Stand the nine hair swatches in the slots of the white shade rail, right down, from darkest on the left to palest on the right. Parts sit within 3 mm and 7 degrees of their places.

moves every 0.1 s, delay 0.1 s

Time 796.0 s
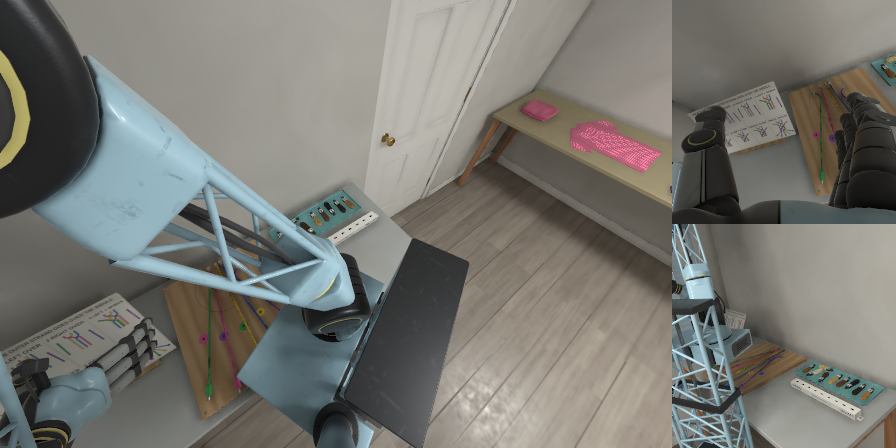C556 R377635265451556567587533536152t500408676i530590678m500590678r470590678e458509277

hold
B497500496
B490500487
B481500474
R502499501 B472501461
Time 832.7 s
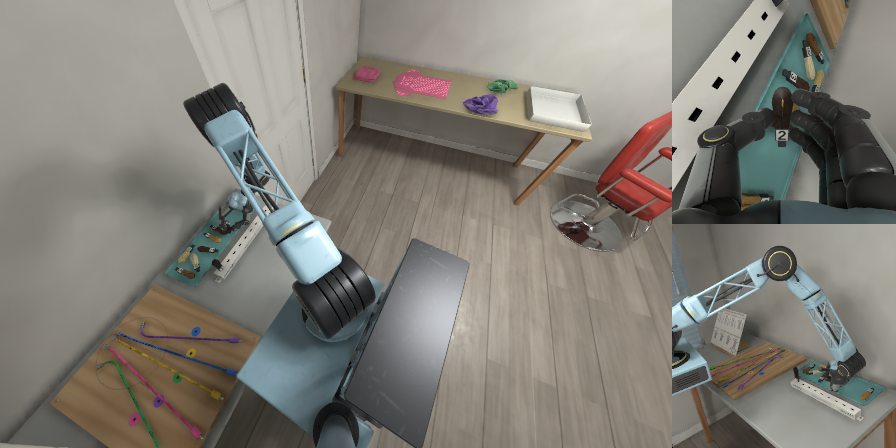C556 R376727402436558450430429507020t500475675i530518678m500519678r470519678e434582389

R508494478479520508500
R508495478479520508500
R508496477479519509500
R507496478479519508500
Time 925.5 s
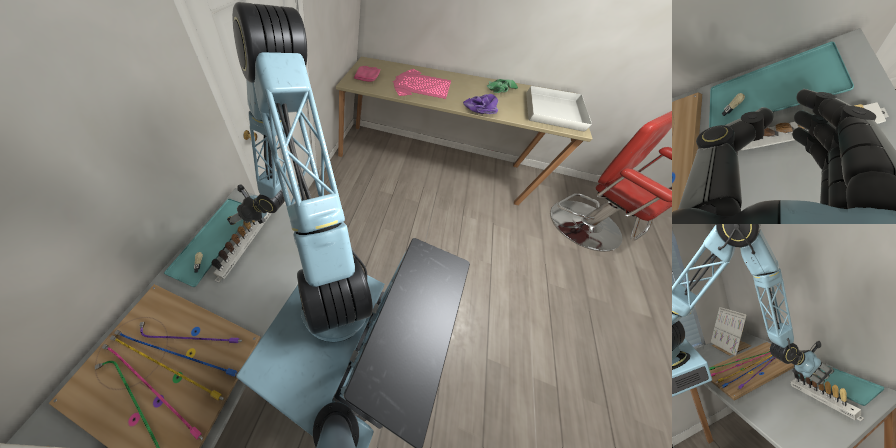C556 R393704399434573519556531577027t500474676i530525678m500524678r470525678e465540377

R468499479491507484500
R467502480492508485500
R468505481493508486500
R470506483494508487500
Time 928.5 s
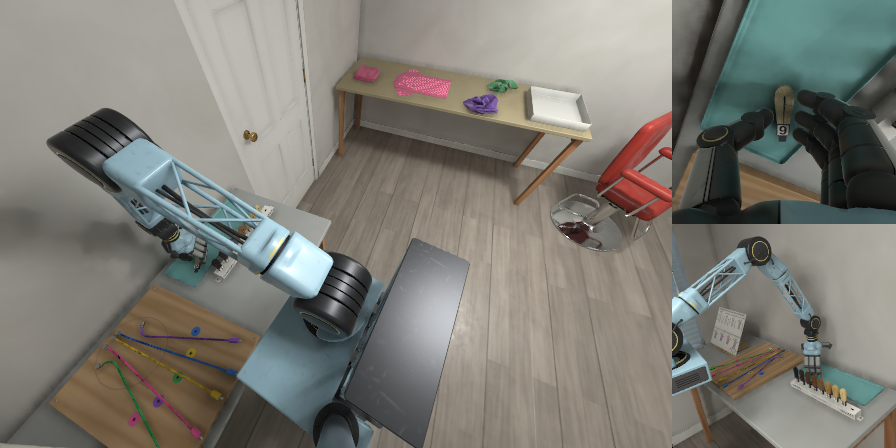C556 R343738368501600500598499518027t500474676i530525678m500524678r470525678e397572339

R500508500
R500506500
R500504500
Rt500501500i500498500m500499500r500498500
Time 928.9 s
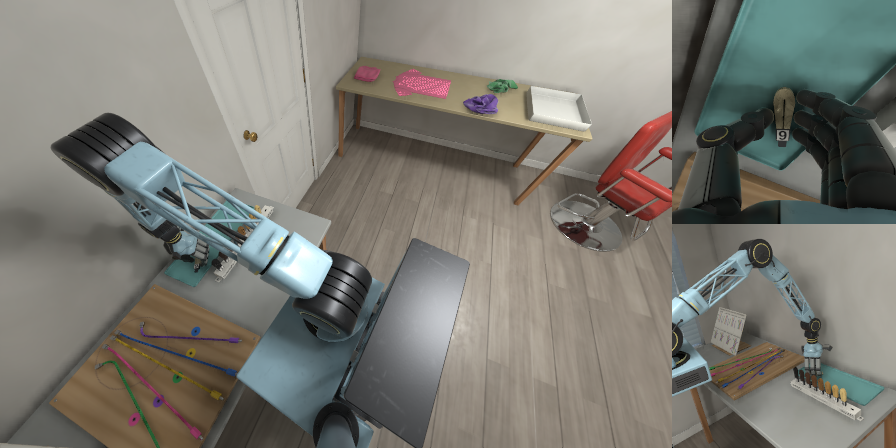C556 R343740369501600500598499518027t500474676i530525678m500524678r470525678e396573339

Rt500504500i500494500m500495500r500494500
R501504500
hold
Rt500500501i500494499m500495500r500493499
Rt500499500i500493499m500501500
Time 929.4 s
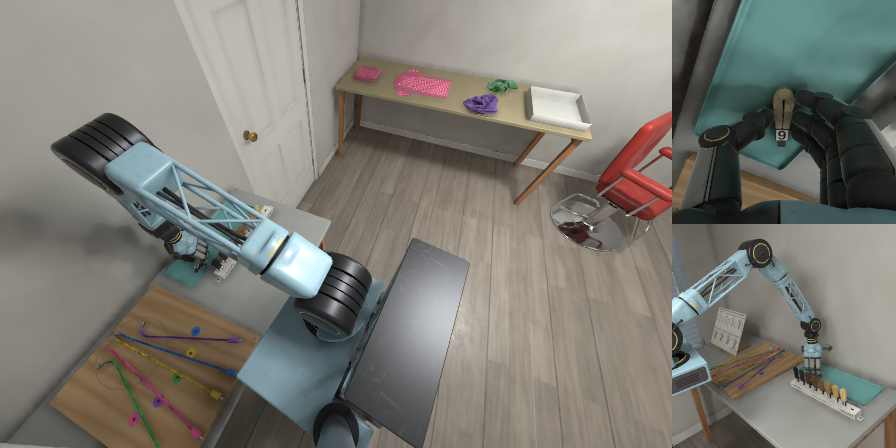C556 R343740369501600500598499518022t500475676i530521679m500521678r470523679e396573339

Ri500499500m500501500
Rt500501500i500499500m500498500r500499500
Rt500504499i500498499m500496499r500499499
Rt500507498i500497499m500495499r500498499
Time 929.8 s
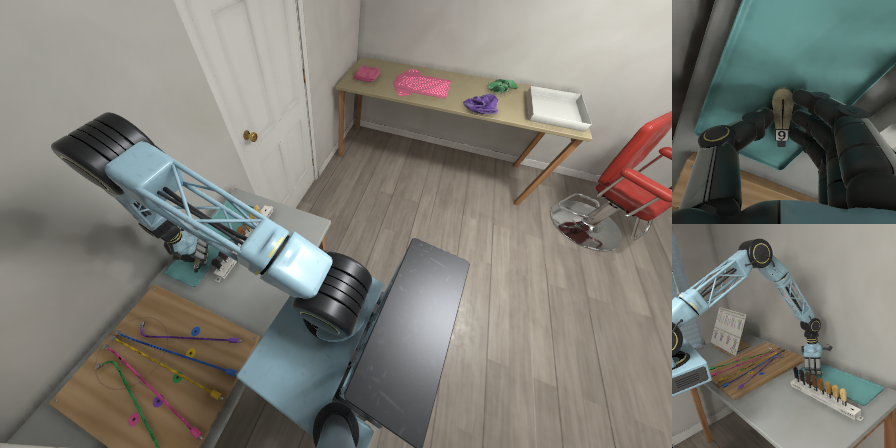C556 R343740369500600500598499518021t500476675i530519678m500520678r470519678e396573340

hold
Rm500496499r500497499
Ri500496499
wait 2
R500498501
R501491503501499501500
R504483508503497503500
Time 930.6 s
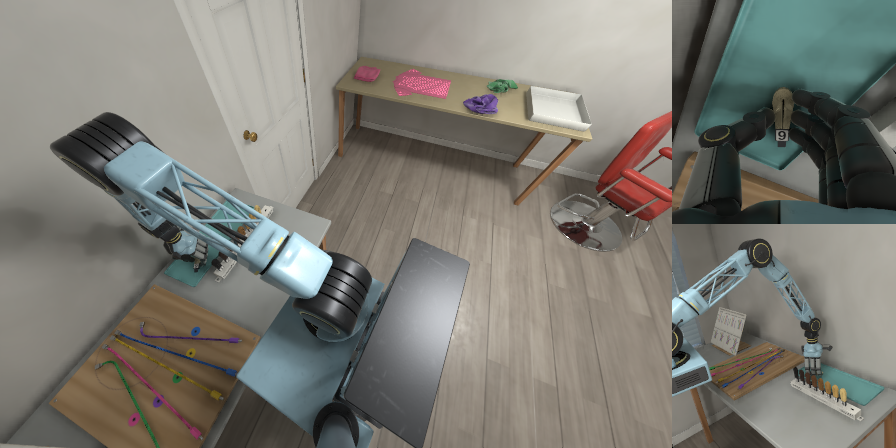C556 R343739369500600501598500518020t500476675i530519678m500520678r470519678e397572339

R508478513505494505500
R513474521508492507500
R517472527510490509500
R520472530510488511500
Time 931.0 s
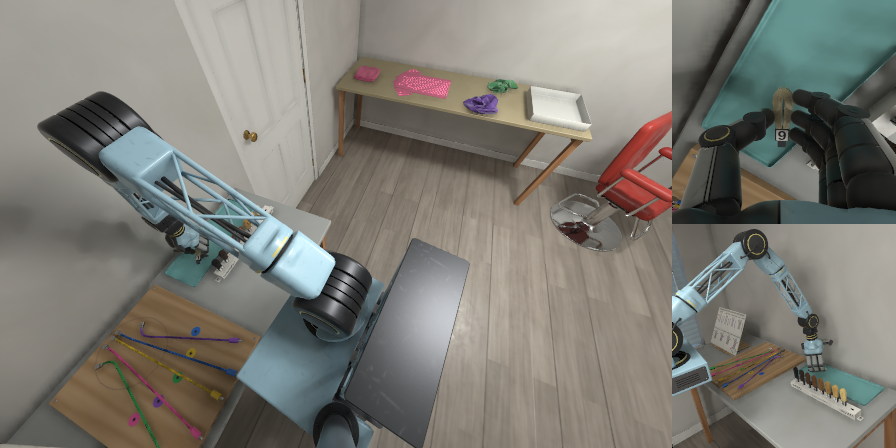C556 R349727380487598513594508532020t500476675i530519678m500519678r470519678e404560339

R521474531510488512500
R522477532511489512500
R523479531511490512500
R525481531511490512500
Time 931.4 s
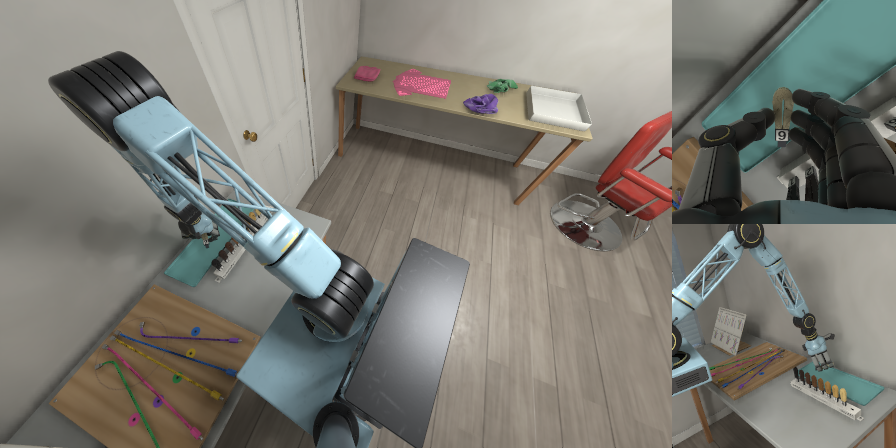C556 R356718392469592523586517547020t500476675i530519678m500519678r470519678e417549347

R526483532510490512500e533489528
R526485531510490513500
R526486529511490513500
R528488529511491514500
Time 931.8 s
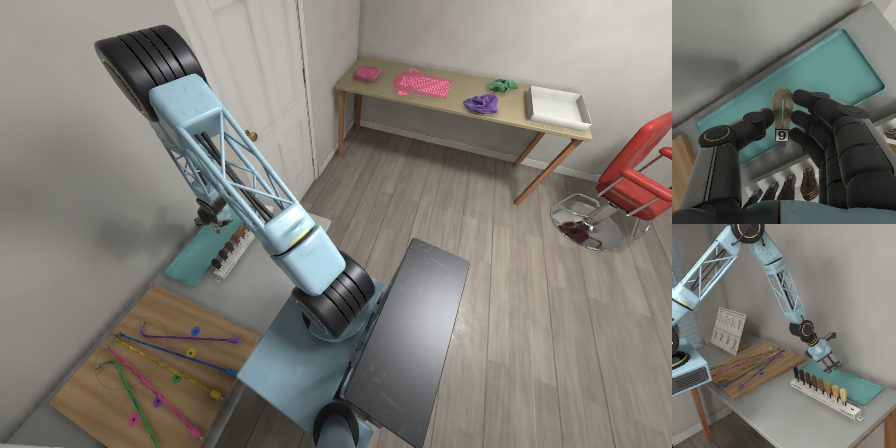C556 R367711405450581530574523563020t500476675i530519678m500519678r470519678e430546359

R529490529511492514500
R530492529511493514500e526512534
R530494528511493515500e523517535
R531496527512493515500
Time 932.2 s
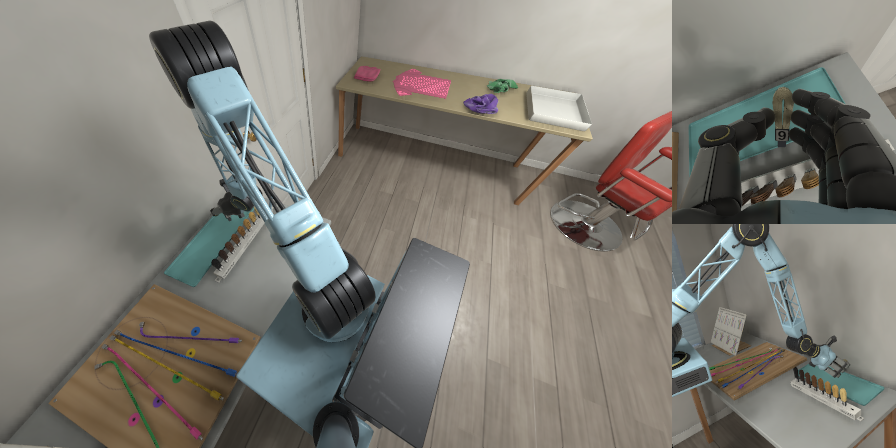C556 R380706419429561536560526576020t500476675i530519678m500519678r470519678e441550373

R531499527512494515500
R532502525512495515500
R533504523513496515500
R533507522514496514500
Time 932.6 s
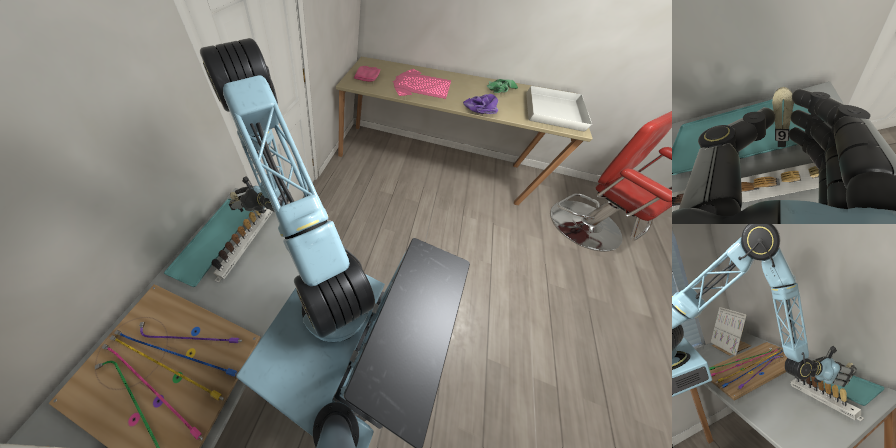C556 R394706429416538539549522584020t500476675i530519678m500519678r470519678e451562389

R533510521514496514500
R534514518514497514500
R533518515514497514500e522561534
R529522511513498513500
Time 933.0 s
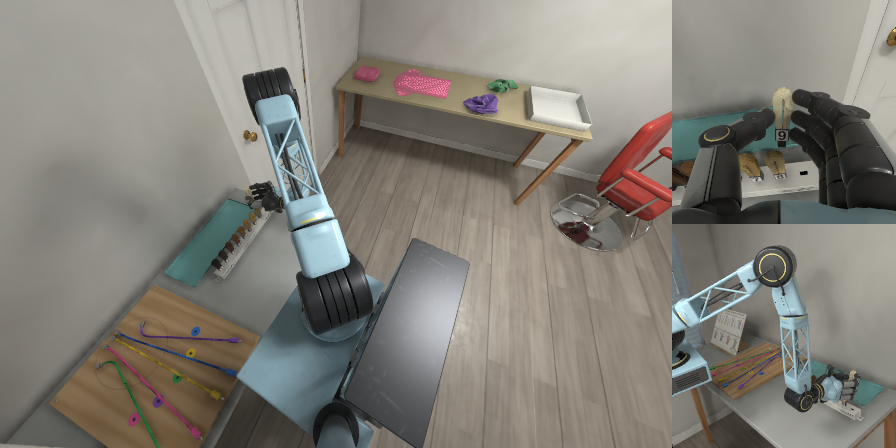C556 R405710435410516540542514590020t500476675i530519678m500519678r470519678e461584404

R523525507512499511500
R516524503509499508500
R510522500506499505500
R504517499
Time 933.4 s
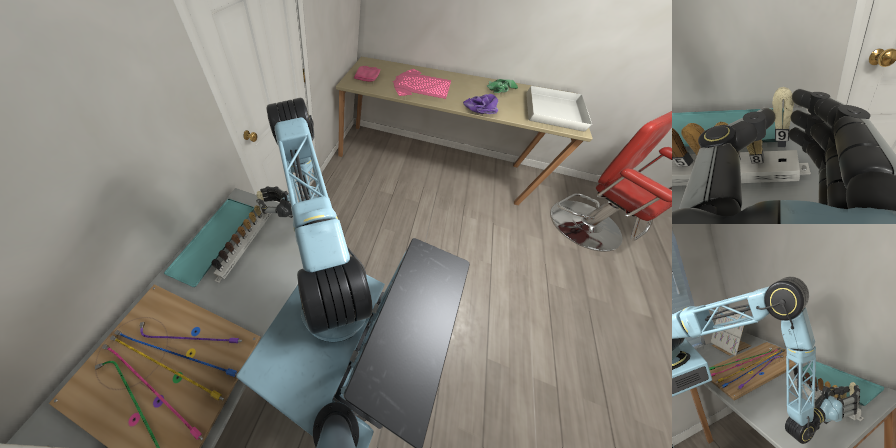C556 R413720437408499539539507592020t500476675i530519678m500519678r470519678e467604411

R501511498501500501500
R500505499
hold
hold
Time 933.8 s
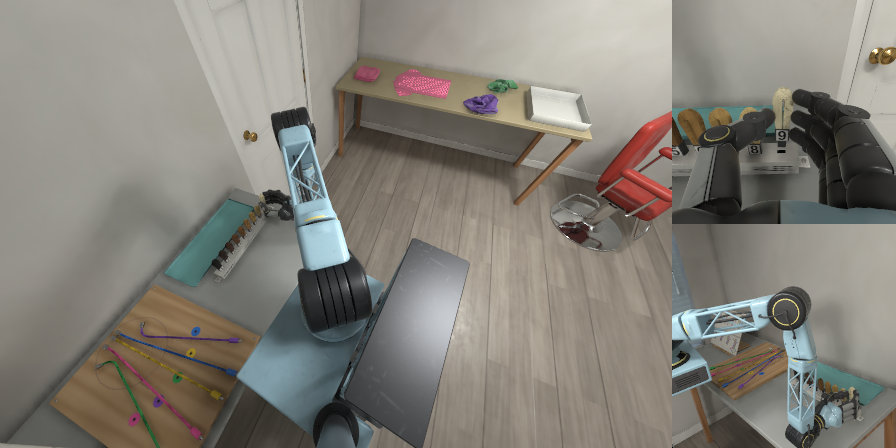C556 R413722437408499539539506592020t500476675i530519678m500519678r470519678e467608412

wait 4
R499501499
R499504499
R499506499
R500505500500499501500
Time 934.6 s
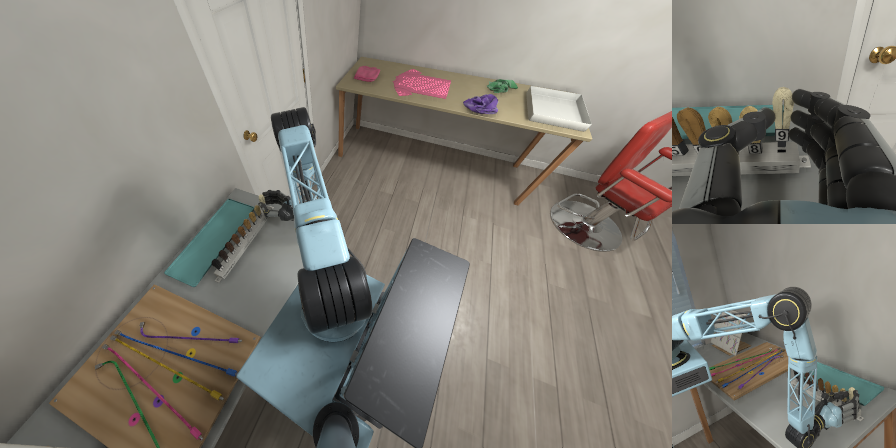C556 R413723436408499539539506592020t500476675i530519678m500519678r470519678e467609412

R500504500
R501504499
R500503499
R500503500
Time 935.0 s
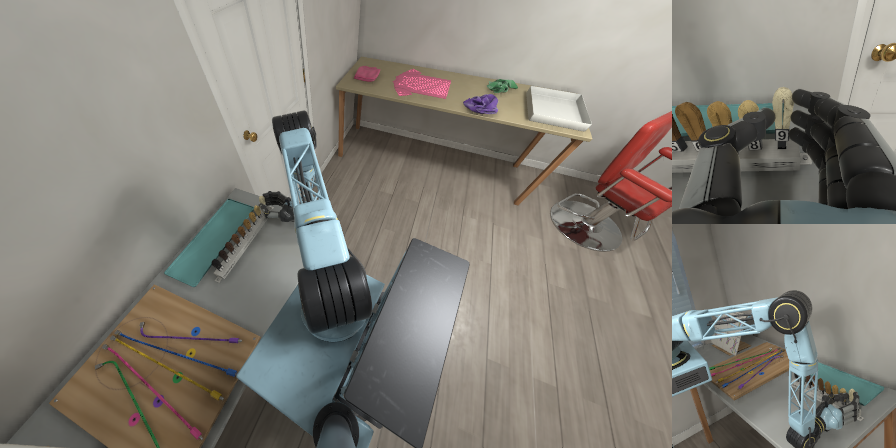C556 R413725436407498538538507592020t500476675i530519678m500519678r470519678e467611412

R500503500
R500503500
R500504500501501499500
R500505499
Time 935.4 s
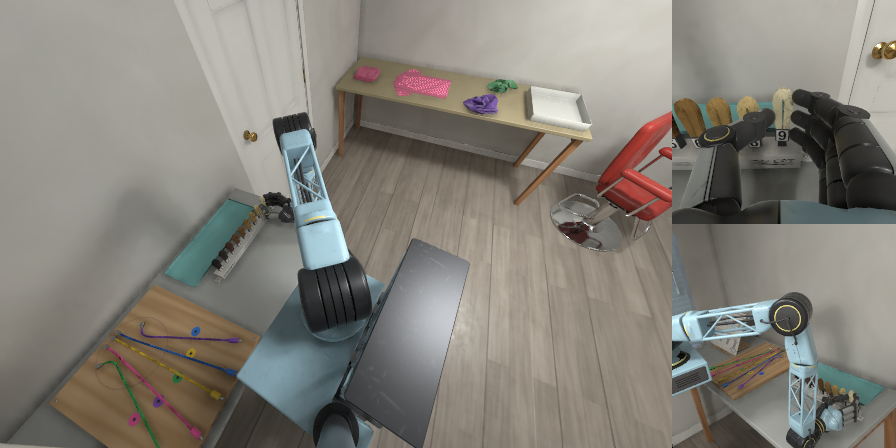C556 R413727436408498538538506592020t500476675i530519678m500519678r470519678e467613412

R500505499
R500505499501500500500
R500505499
R499504499
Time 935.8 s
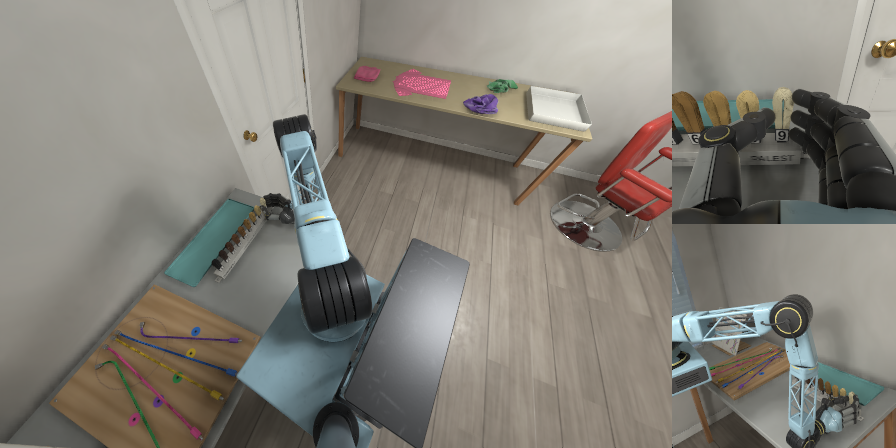C556 R413729436408498539538505592020t500476675i530519678m500519678r470519678e467615413

hold
hold
R500500500t500505499r500498500
Rt500502500i500499500m500498500r500499500
R501500500t500499500i500501500m500501500r500501500
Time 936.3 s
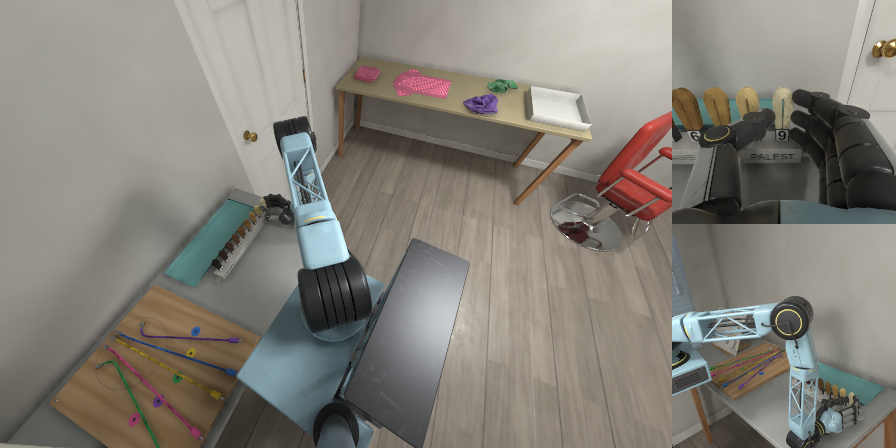C556 R413729436408498539539505592020t500476676i530519678m500519678r470519678e467615413

R503500500
R505499499i500501500m500501500r500501500
R508498498500500499500t500499500i500501500m500501500r500502500
R513495497499500497500t500498500i500503500m500503500r500503500
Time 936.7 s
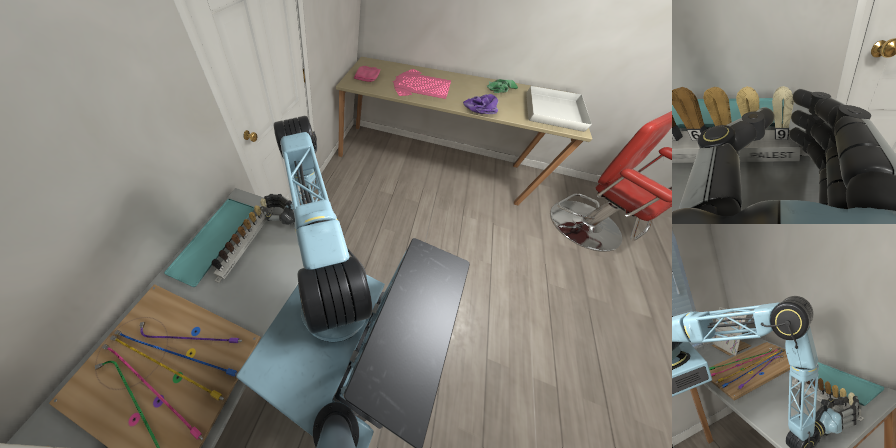C556 R415729435408499539539505592023t500475676i530520678m500520678r470520678e468615413

R517493496498500494500i500504500m500505500r500505500
R522489496496499490500i500505500e495467494
R525486495495499486500t500500499i500503500m500502500r500502500e494456491
R524484496495499484500t500497500i500505500m500504500r500504500e494451488
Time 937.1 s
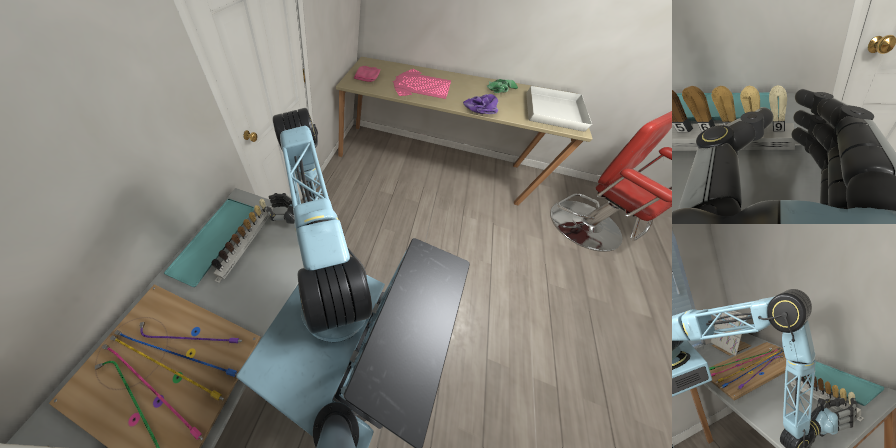C556 R424725434408513538539504592029t500473676i530525678m500525678r470525678e467602411

R524485496494499484500t500493500i500507500m500507500r500507500e491452485
R523485497494499484500t500490501i500510500m500510500r500510500
R523484497495499484500t500488500i500511500m500511500r500511500
R524483496495499484500t500489500i500510500m500510500r500510500
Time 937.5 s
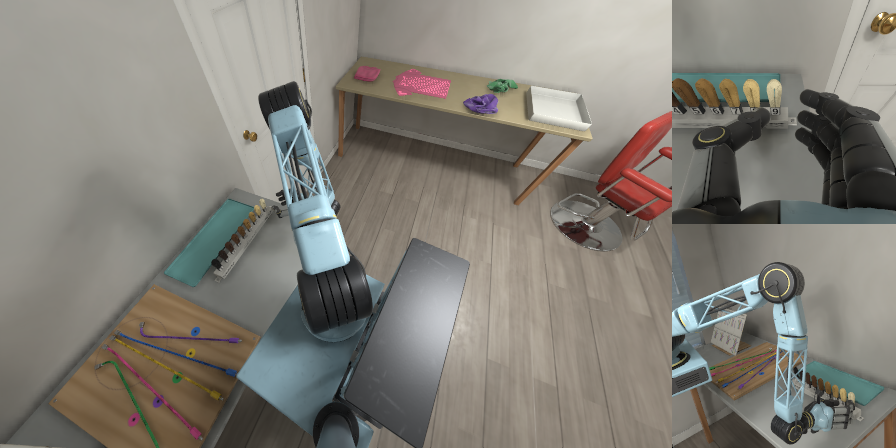C556 R433719432413534536539502592043t500466676i530532679m500532678r470532678e464582404

R525484496495499484500
R523486496495499486500t500496500
R520488497496500489500
R514491497498500493500
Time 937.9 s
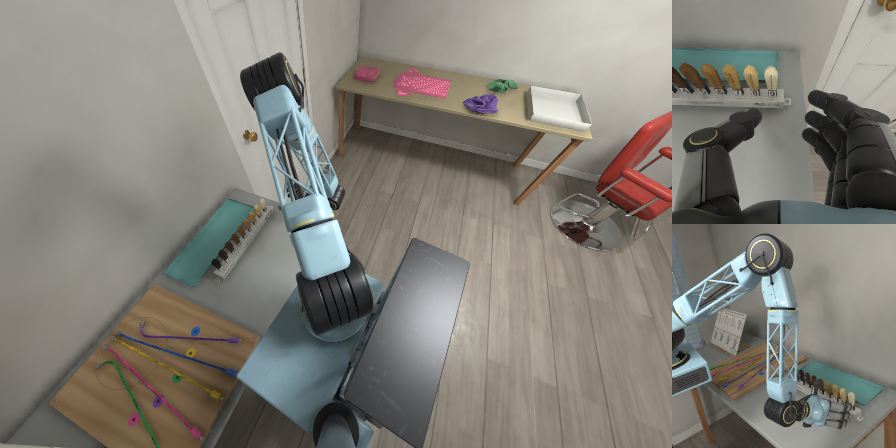C556 R444713431422553532538501592059t500458676i530540679m500540678r470540678e462566396

R509494498
hold
hold
hold
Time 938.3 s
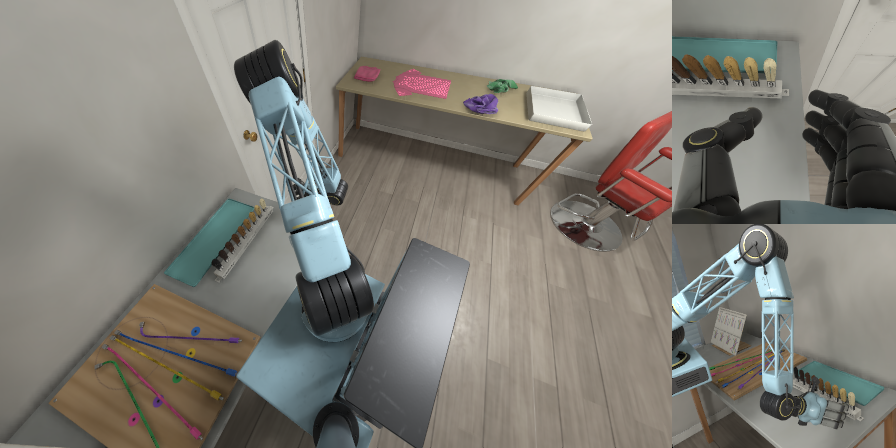C556 R447712430424557532538500592059t500458676i530540679m500540678r470540678e462564394

hold
hold
hold
hold
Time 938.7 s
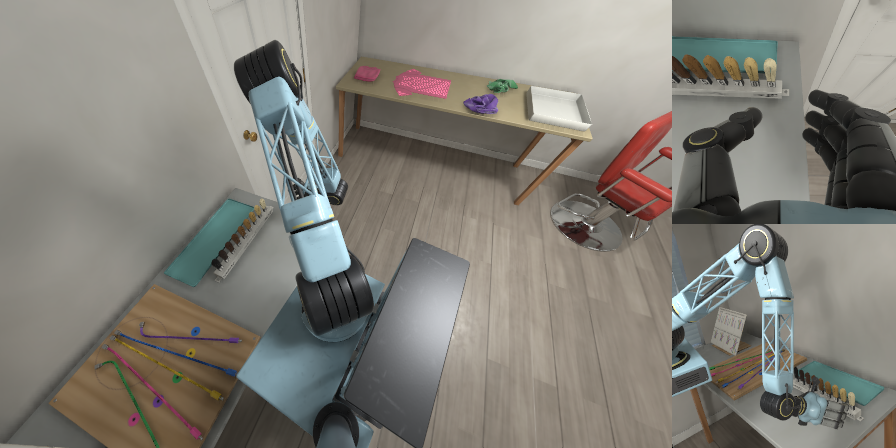C556 R447712430424557532538500592059t500458676i530540679m500540678r470540678e462564394

hold
hold
hold
hold
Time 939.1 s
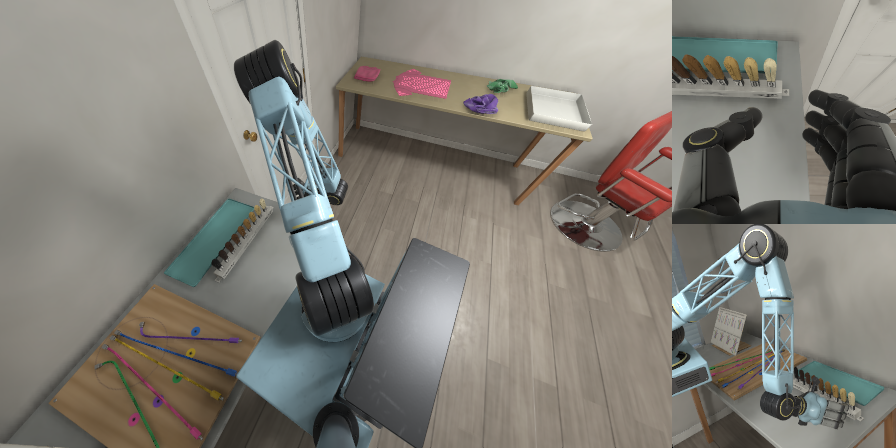C556 R447712430424557532538500592059t500458676i530540679m500540678r470540678e462564394

done
